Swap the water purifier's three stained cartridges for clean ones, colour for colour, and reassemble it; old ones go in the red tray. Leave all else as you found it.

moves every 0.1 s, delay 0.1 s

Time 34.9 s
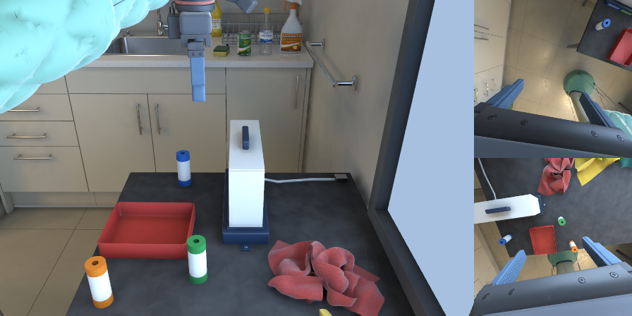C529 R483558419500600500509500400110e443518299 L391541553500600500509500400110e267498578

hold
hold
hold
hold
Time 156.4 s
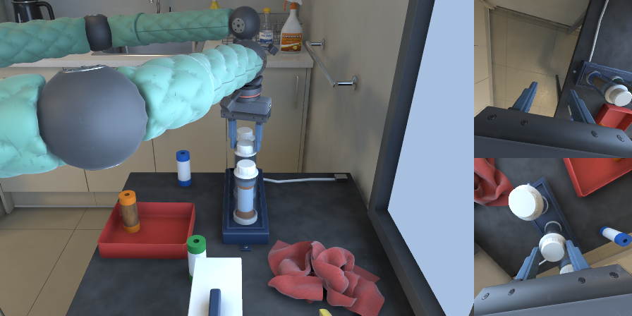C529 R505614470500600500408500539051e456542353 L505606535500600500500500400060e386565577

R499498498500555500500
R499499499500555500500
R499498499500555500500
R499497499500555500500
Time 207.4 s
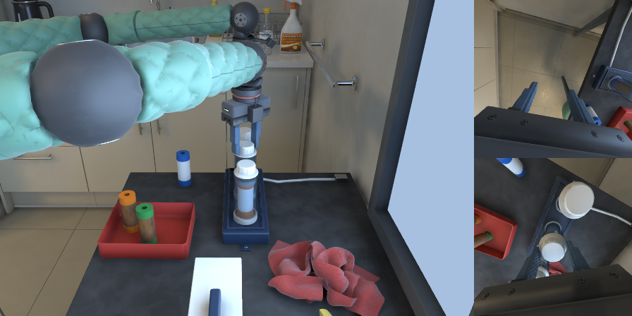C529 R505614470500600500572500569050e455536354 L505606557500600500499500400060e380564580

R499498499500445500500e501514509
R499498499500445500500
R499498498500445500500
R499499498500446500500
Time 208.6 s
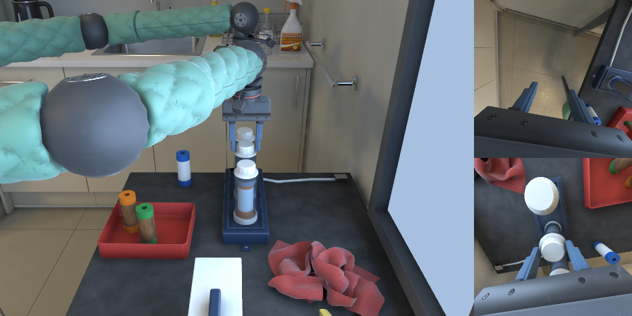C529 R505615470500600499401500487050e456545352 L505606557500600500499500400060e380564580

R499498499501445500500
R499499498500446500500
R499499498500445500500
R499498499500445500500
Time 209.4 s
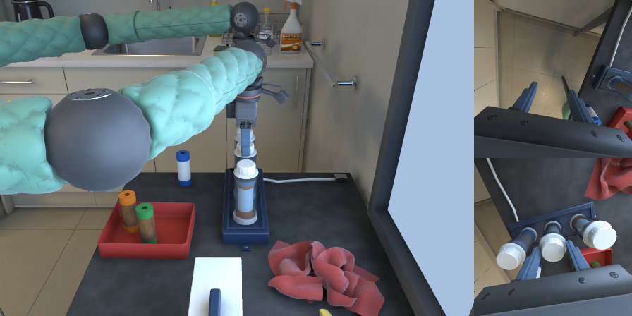C529 R505614470500600500498500400050e456549352 L505606557500600500499500400060e380564580

R498499499500500500460
R499499499500500500460
R499498499500500500460
hold
R499498499500500500490
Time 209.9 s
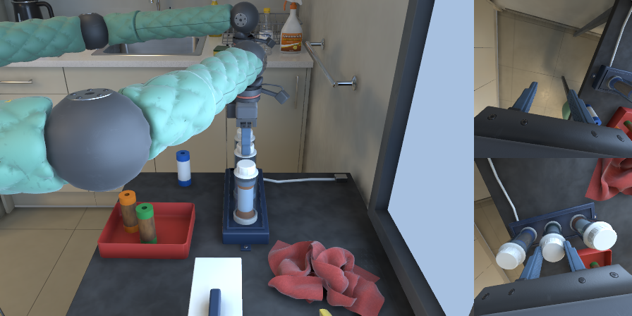C529 R505615470500600500499500400041e456549352 L505606557500600500499500400060e380564580

R499498499500500500490
R499498499500504500490
R499498499500523500500
R499498499500544500500e499500511
R499498499500553500500
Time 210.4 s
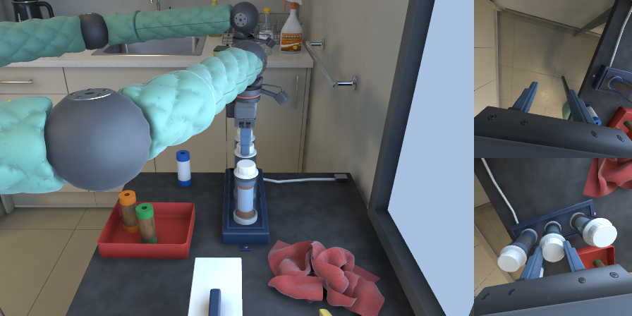C529 R505615470500600500484500401040e456549352 L505606557500600500499500400060e380564580

R499498499500555500500
R499498499500555500500
R499498499500556500500
R499498499500554500500
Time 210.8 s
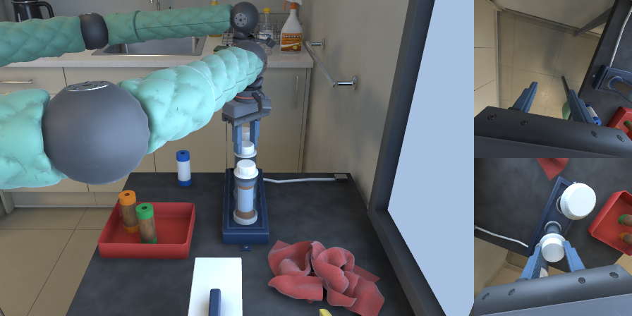C529 R505615470500600500416499445040e456547352 L505606557500600500499500400060e380564580

R499498499500555500500
R499498499500556500500
R499498499500554500500e499497512
R499498499499554500500
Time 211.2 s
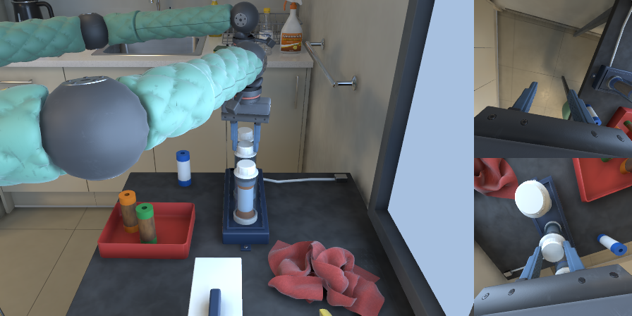C529 R505615470500600500403500525040e456545352 L505606557500600500499500400060e380564580

R499498499499555500500
R500498499500555500500
R500498499500554500500
R500498499499556500500
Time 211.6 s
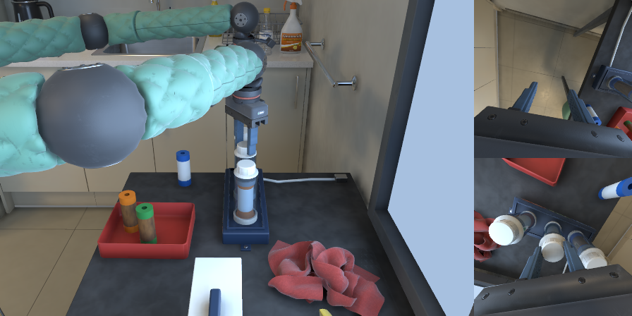C529 R505615470499600500452500588040e455542353 L505606557500600500499500400060e380564580

R500498499499555500500
R500498499499555500500
R500498499499555500500
R500498498499556500500
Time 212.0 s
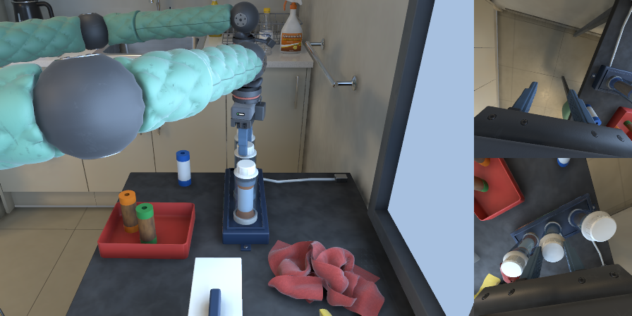C529 R505615470500600500533500594040e455539353 L505606557500600500499500400060e380564580

R500498498499556500500
R500498498499554500500e498496514
R500498498499552500500
R499498498499532500500
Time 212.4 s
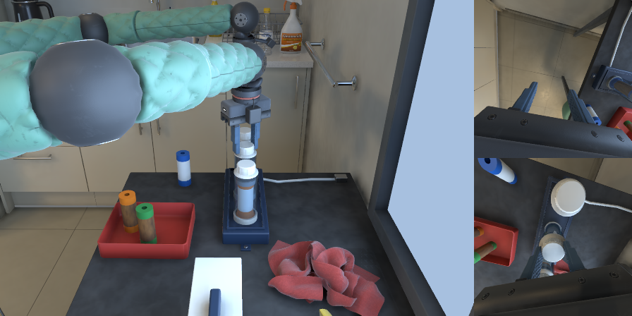C529 R505615470500600501592500539040e454535354 L505606557500600500499500400060e380564580

R499498498499511500500
hold
hold
R499498498499500500510
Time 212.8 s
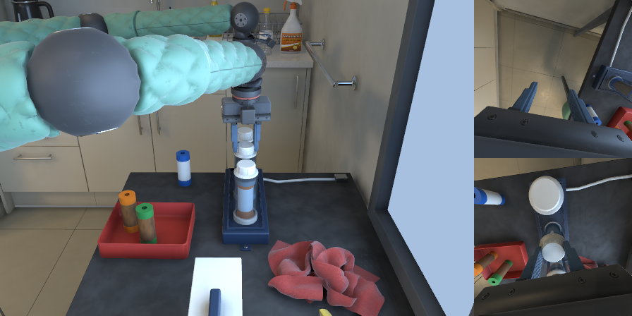C529 R505615470500600500599500511040e454533355 L505606557500600500499500400060e380564580

hold
hold
hold
R499498499500496500500
R499498499500476500500
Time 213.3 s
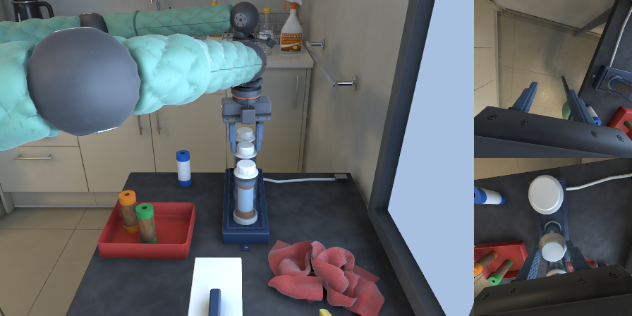C529 R505615470500600500599500511050e454533355 L505606557500600500499500400060e380564580

R499499499500456500500
R499499499500448500500
R499499499500446500500
R499498498500445500500
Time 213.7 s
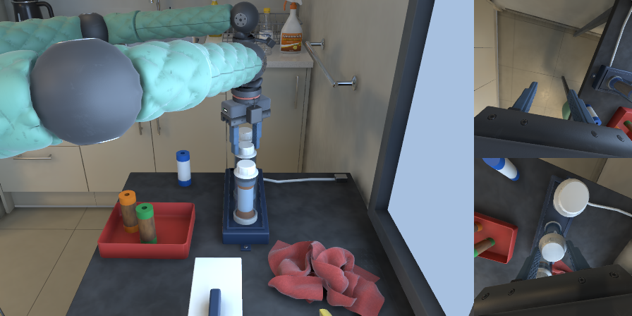C529 R505615470500600500579500561050e455536354 L505606557500600500499500400060e380564580

R499499498500446500500
R499498499500446500500
R499498499500445500500
R499498499500444500500
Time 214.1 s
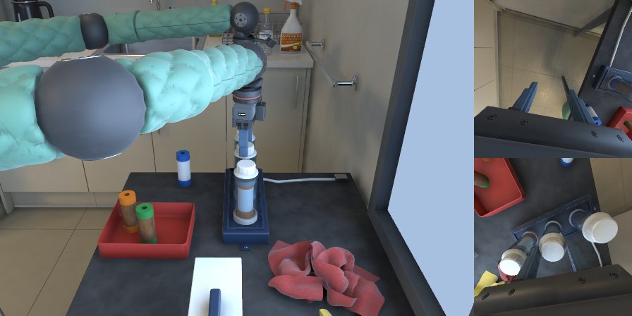C529 R505615470500600500508500600050e455540353 L505606557500600500499500400060e380564580

R499499499500446500500
R498499499500445500500e500510509
R498498499501446500500
R499497499501445500500
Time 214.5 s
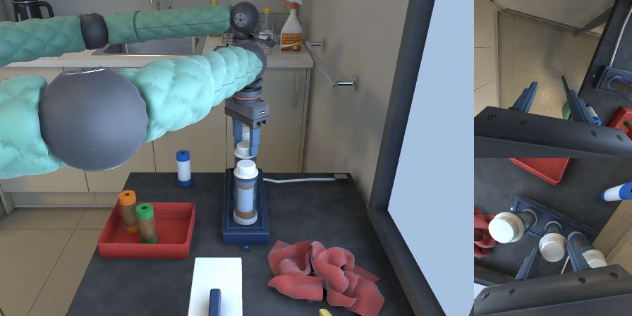C529 R505615470500600499432500573050e456543353 L505606557500600500499500400060e380564580

R499499499500445500500
R499499499500445500500
R499498499500445500500
R499498499500444500500
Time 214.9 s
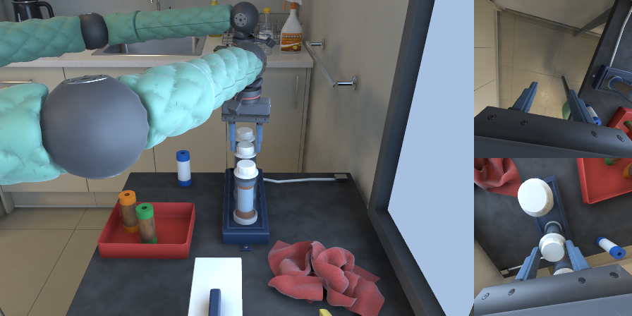C529 R505615470500600500400500499050e456545352 L505606557500600500499500400060e380564580

R499498499500444500500
R499499499500446500500
R499498499500446500500
R499498499500445500500
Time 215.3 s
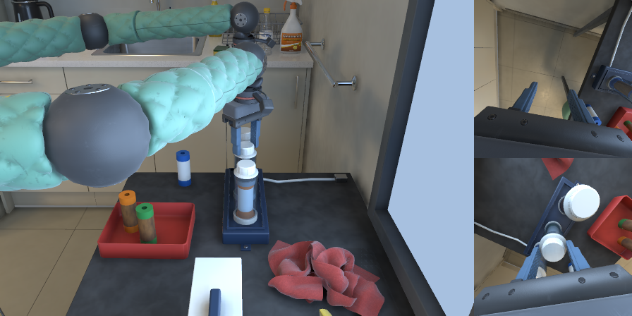C529 R505615470500600500434500425050e456548352 L505606557500600500499500400060e380564580

R499498499500448500500
R499499499500468500500
hold
hold
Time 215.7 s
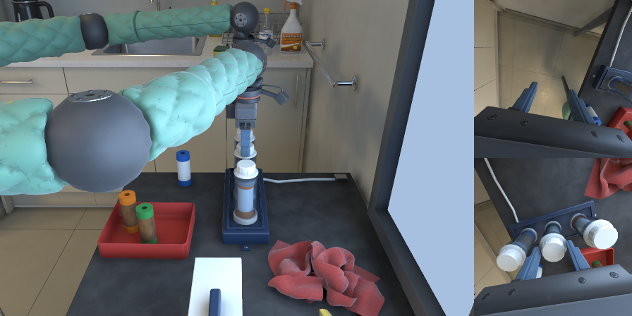C529 R505615470500600500497500400050e456550352 L505606557500600500499500400060e380564580

R498498498500500500460
R498498498500500500460
R499498499500500500460
R499498499500500500460
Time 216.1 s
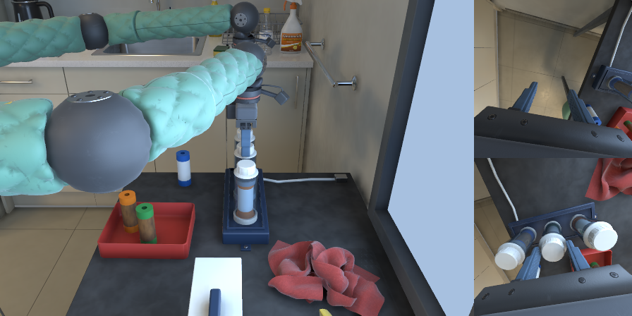C529 R505615470500600500499500400050e456550352 L505606557500600500499500400060e380564580

R499499499500504500490e499503510
R499499499500524500490e499500511
R499499499500544500490
R499499499500554500500
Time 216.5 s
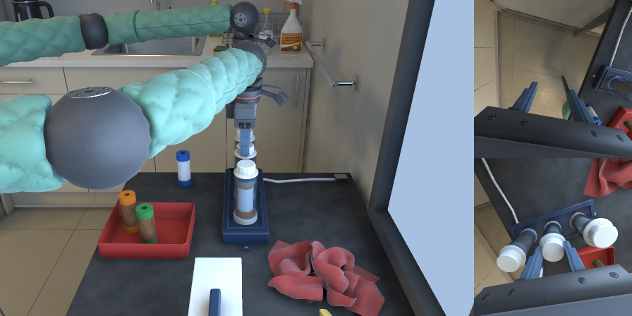C529 R505615470500600500484500401041e456548352 L505606557500600500499500400060e380564580

R499499499500554500500
R499499499500555500500
R499499499500555500500
R499499499500554500500
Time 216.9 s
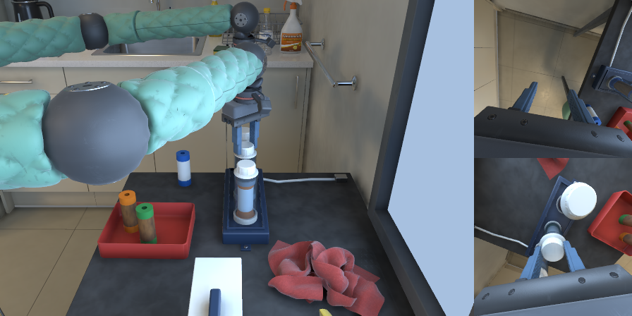C529 R505615470500600500417500445041e456547352 L505606557500600500499500400060e380564580

R499499499500555500500
R499499499500556500500
R499499499500556500500
R499499499499556500500e498498511
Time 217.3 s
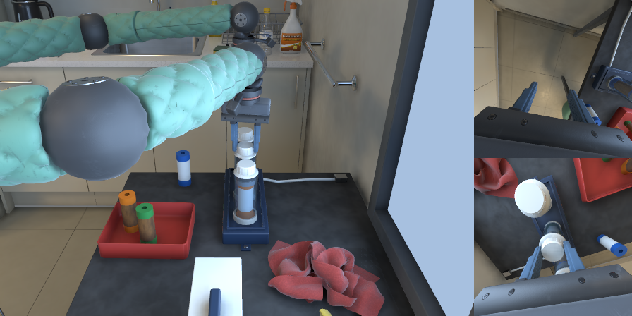C529 R505615470500600500403500524041e456545352 L505606557500600500499500400060e380564580

R499499499499554500500
R499499499499554500500
R499499499500555500500
R499499499500555500500
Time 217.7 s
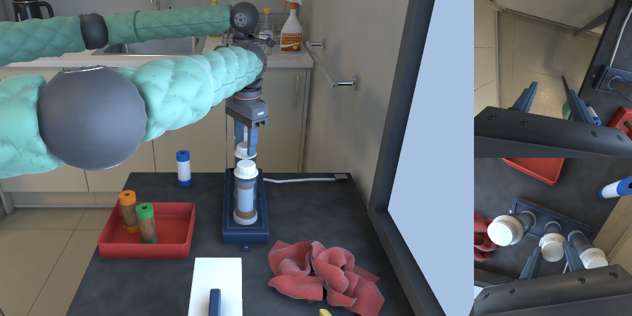C529 R505615470500600500453500588041e456542353 L505606557500600500499500400060e380564580

R499499499499555500500
R499499499499554500500
R499499499499555500500
R499499499499556500500e498497513
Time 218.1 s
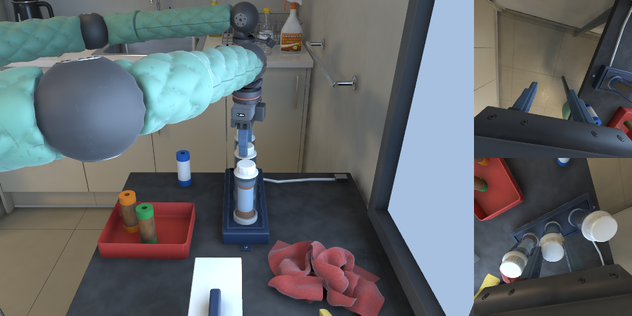C529 R505615470500600500533500594041e455540353 L505606557500600500499500400060e380564580

R499499498499556500500
R499499498499555500500
R499499499499551500500
R499499499500533500500
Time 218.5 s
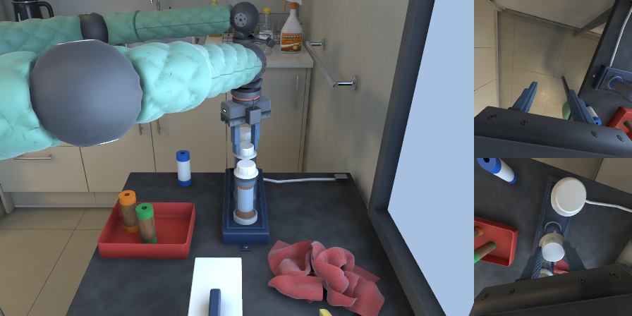C529 R505615470500600500592500539041e455536354 L505606557500600500499500400060e380564580

hold
hold
hold
R499498498500502500513
hold
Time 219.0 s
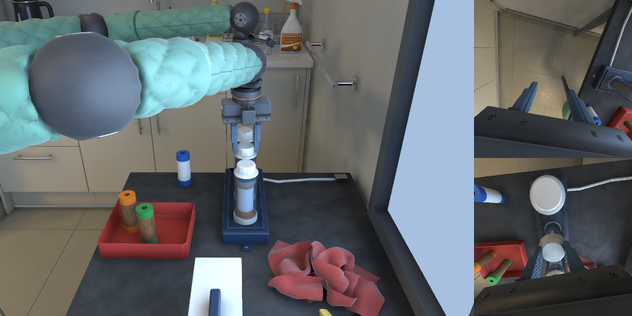C529 R505616470500600500599500513041e454534355 L505606557500600500499500400060e380564580

hold
hold
hold
R499499499500501500500
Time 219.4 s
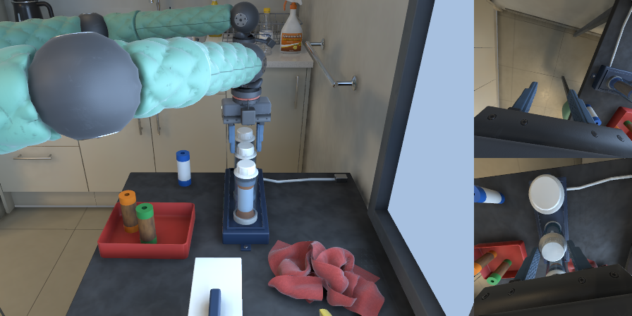C529 R505615470500600500599500512054e454534354 L505606557500600500499500400060e380564580

R499496499
R499490499
R499483502
R499478507
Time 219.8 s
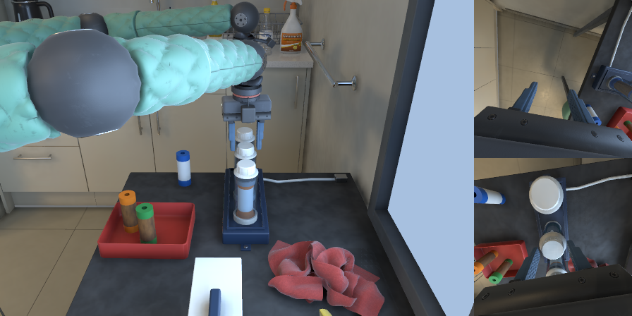C529 R505613470500600500599500511054e454533355 L505606557500600500499500400060e380564580

R499481516500501500500
R499488526500502500500
R498495535500503500500
R498498539500503500500
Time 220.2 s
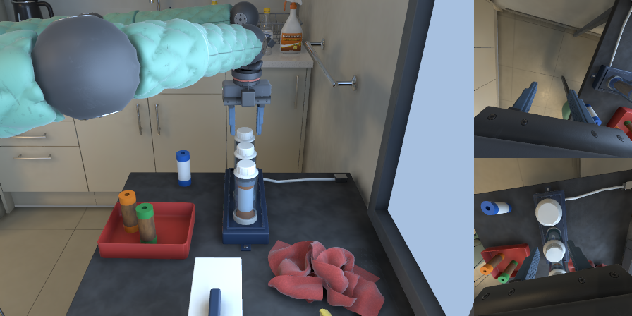C529 R505607479500600500600500509054e453531362 L505606557500600500499500400060e380564580

R498499533500503500500
R498500521
R499500510501501499500
hold
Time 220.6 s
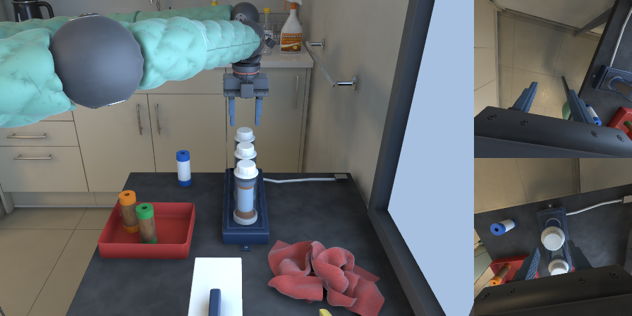C529 R505608492499600499600501505054e451534376 L505606557500600500499500400060e380564580

hold
R499498499500500500500
hold
R498499500
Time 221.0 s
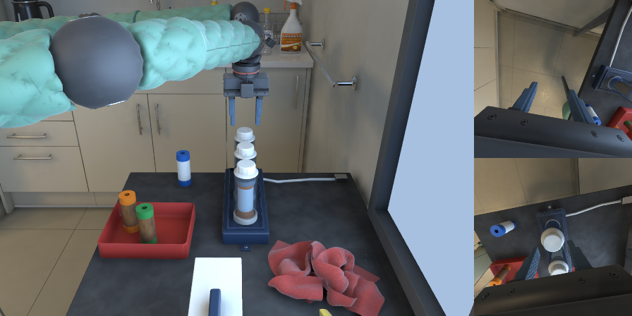C529 R505607492500600500600500505054e450534377 L505606557500600500499500400060e380564580

hold
hold
hold
R498498498
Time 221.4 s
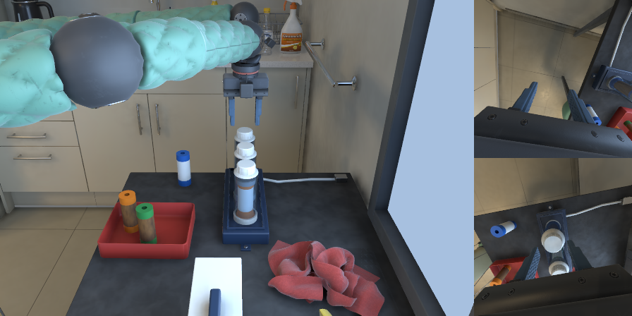C529 R505608492500600500600500505054e450534377 L505606557500600500499500400060e380564580

hold
hold
hold
R499502499
R500507499
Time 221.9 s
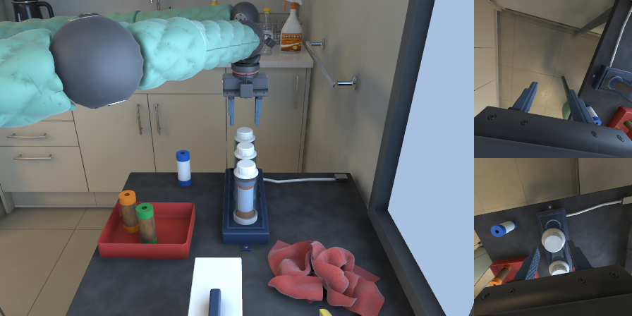C529 R505608492500600500600500505054e450534377 L505606557500600500499500400060e380564580

R500512498
R499515498
R499513499
R499507499
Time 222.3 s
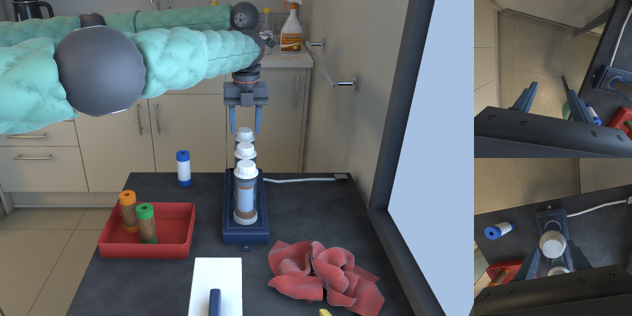C529 R505614492500600500600500505054e451537377 L505606557500600500499500400060e380564580

R498502499
hold
hold
R499498499500500500460
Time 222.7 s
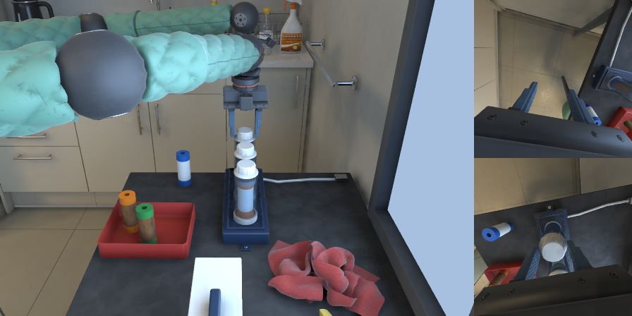C529 R505616492500600500600500505054e451538378 L505606557500600500499500400060e380564580

R500498499500500500460
R499499498500500500460
R499499498500500500460
R499499498500500500490
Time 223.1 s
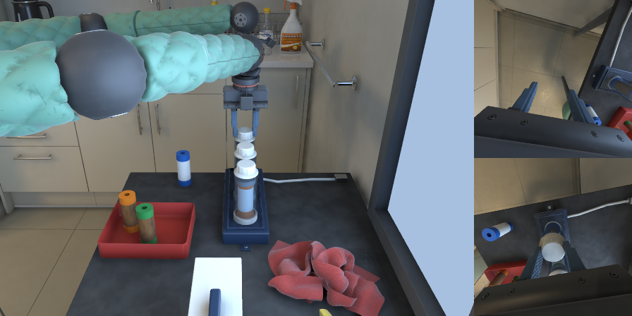C529 R505616492500600500600500505041e451538378 L505606557500600500499500400060e380564580

R499499498500500499490
R499499499500496500490
R499498498500477500500
R499498498500456500500
R499498498500446500500
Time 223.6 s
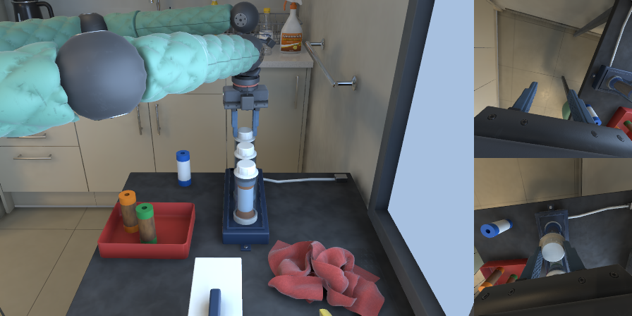C529 R505616492500600500598500519041e451539378 L505606557500600500499500400060e380564580

R499498498500444500500
R499498498500444500500
R499498498500445500500
R499498499500445500500
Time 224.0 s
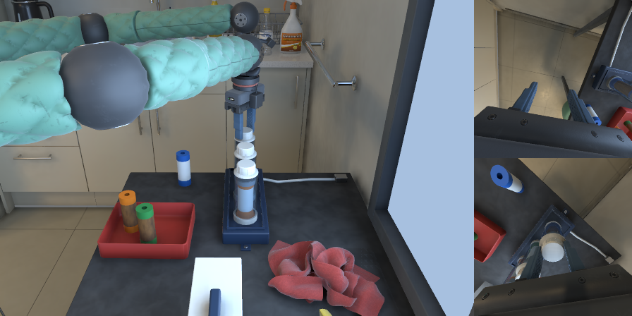C529 R505615492500600500552500585041e452542377 L505606557500600500499500400060e380564580

R499498499500445500500
R499498498500446500500
R499498498500446500500
R499498498500446501500
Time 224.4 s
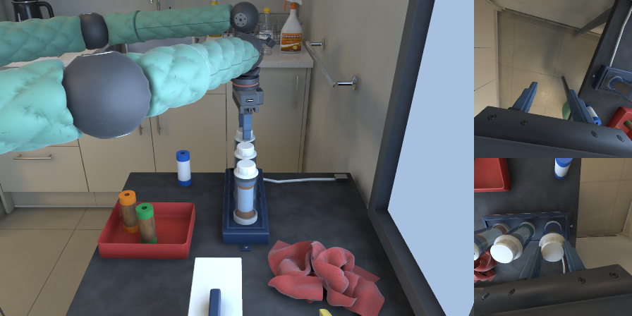C529 R505615492500600500472500596041e452545376 L505606557500600500499500400060e380564580

R499498498500445501500
R499498498500445500500
R499498498500446500500
R499498498500445500500
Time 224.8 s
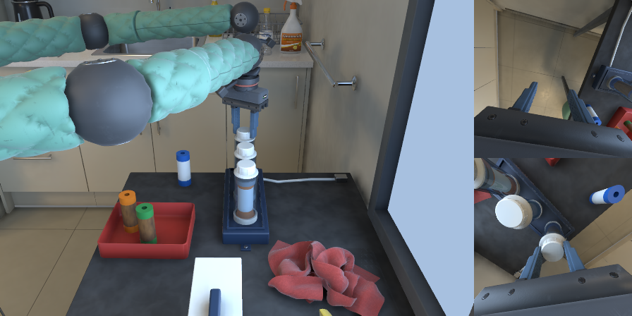C529 R505615492500600500410500544041e452547375 L505606557500600500499500400060e380564580

R499498498500445500500
R499498499500446500500
R499498498500445500500
R499498498500445500500
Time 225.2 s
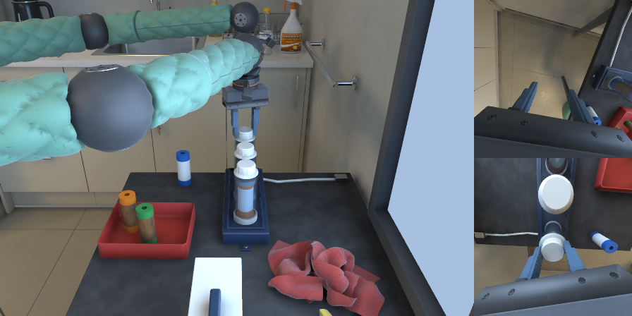C529 R505615492500600500407500463041e453549375 L505606557500600500499500400060e380564580

R499498498500444500500
R499498498500446500500
R499498498500445500500
R499498498500445500500
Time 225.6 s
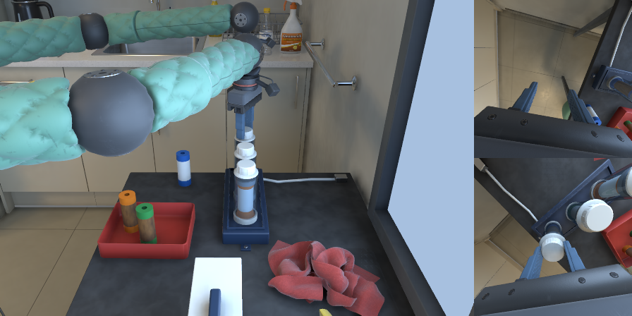C529 R505615492500600500464500407041e453551375 L505606557500600500499500400060e380564580

R499498498500444500500
R499498498500445500500
R499498498500448500510
R499498498500467500509
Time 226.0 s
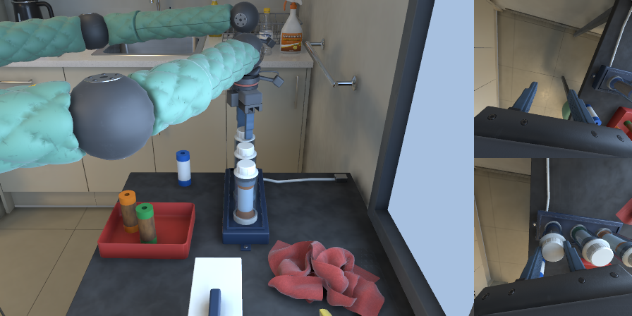C529 R505615492500600500545500411041e453552375 L505606557500600500499500400060e380564580

hold
hold
R498499500500504500500e496501513
R499499500500523500500e496501513
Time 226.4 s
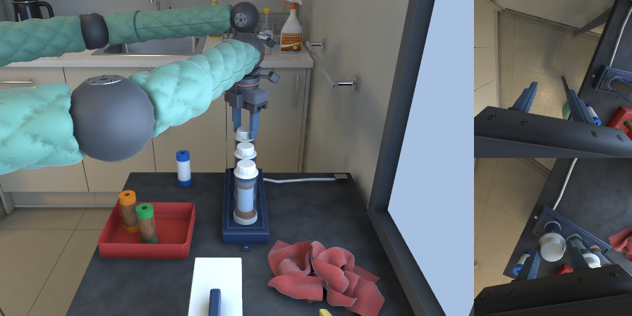C529 R505615492500600500569500427050e453552375 L505606557500600500499500400060e380564580

R499497499500544499500
R499498498500553500500
R499498498500556500500
R499498499500555500500
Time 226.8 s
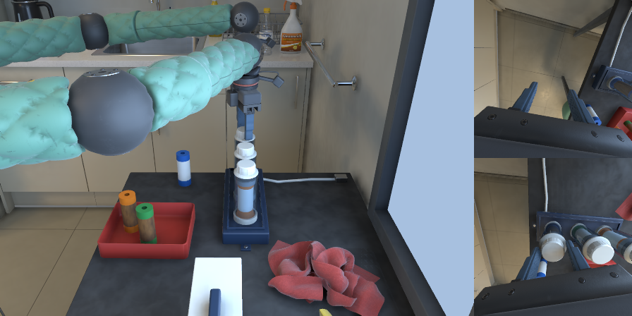C529 R505615492500600500521500402050e453550375 L505606557500600500499500400060e380564580

R498498499500555500500
R498499499500554500500
R499498499500554500500
R499498499500554500500
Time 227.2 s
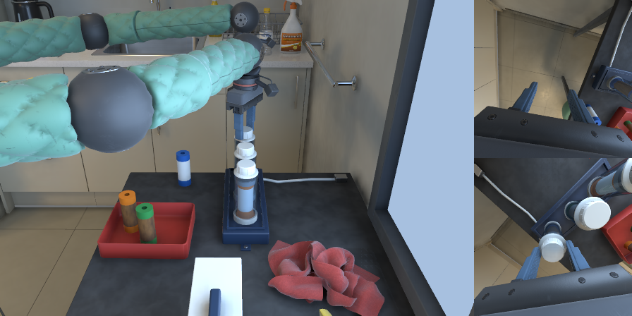C529 R505615492500600500441500419050e453549376 L505606557500600500499500400060e380564580

R499498499500554499500
R499498499500556499500
R499498499501555500500
R499498498501554500500
